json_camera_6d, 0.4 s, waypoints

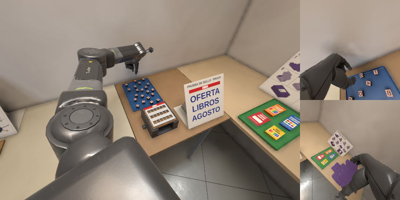R 566 -76 38, 0 69 73, 79 -45 42, 96, tips 15 -12 123, 21 106 124, 4 106 125, -13 107 122, -28 104 102. L -114 -210 893, -1 69 73, 59 59 -55, 14, tips 15 -27 124, 15 -67 125, 6 -44 74, -10 -40 66, -22 -39 60. Base. Head 52 47. Camera 623, 0 -69 -73
{"right": {"position": [0.566, -0.076, 0.038], "rotation": [-0.612, -0.575, 0.543, 0.791, -0.446, 0.419], "gripper": 0.096, "thumb": [0.015, -0.012, 0.123], "index": [0.021, 0.106, 0.124], "middle": [0.004, 0.106, 0.125], "ring": [-0.013, 0.107, 0.122], "little": [-0.028, 0.104, 0.102]}, "left": {"position": [-0.114, -0.210, 0.893], "rotation": [0.807, -0.425, 0.409, 0.590, 0.588, -0.553], "gripper": 0.014, "thumb": [0.015, -0.027, 0.124], "index": [0.015, -0.067, 0.125], "middle": [0.006, -0.044, 0.074], "ring": [-0.010, -0.040, 0.066], "little": [-0.022, -0.039, 0.060]}, "base": [0.000, 0.000, 0.000], "head": [0.912, 0.812]}

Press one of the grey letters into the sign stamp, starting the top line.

{"right": {"position": [0.567, -0.077, 0.039], "rotation": [-0.613, -0.575, 0.542, 0.790, -0.445, 0.421], "gripper": 0.096, "thumb": [0.015, -0.012, 0.123], "index": [0.021, 0.106, 0.124], "middle": [0.004, 0.106, 0.125], "ring": [-0.013, 0.107, 0.122], "little": [-0.028, 0.104, 0.102]}, "left": {"position": [-0.117, -0.167, 0.948], "rotation": [0.920, -0.286, 0.270, 0.393, 0.670, -0.630], "gripper": 0.014, "thumb": [0.015, -0.026, 0.124], "index": [0.015, -0.067, 0.125], "middle": [0.006, -0.044, 0.074], "ring": [-0.010, -0.040, 0.066], "little": [-0.021, -0.039, 0.060]}, "base": [0.000, 0.000, -0.001], "head": [0.912, 0.812]}
